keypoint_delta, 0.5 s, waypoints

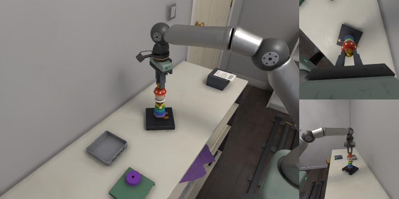R 37 477 705, 1 100 0, -45 0 89, 25. Camera 701, -1 63 78, 100 2 0

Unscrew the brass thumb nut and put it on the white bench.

R497496499513500540486500460
